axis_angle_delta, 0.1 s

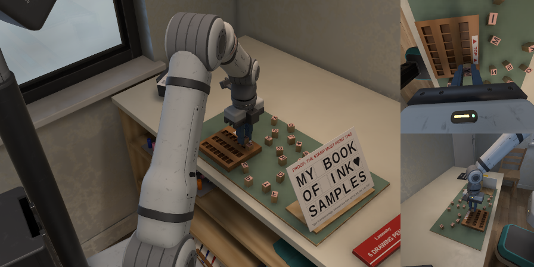R 488 343 60, 0 0 -100, 99 14 0, 18. Camera -80 -481 876, 36 70 -62, 86 -51 -8

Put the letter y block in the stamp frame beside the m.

position: 0.0 0.0 -0.9; rotation: 0.89 -0.44 -0.12 0.2; gripper: 0.0
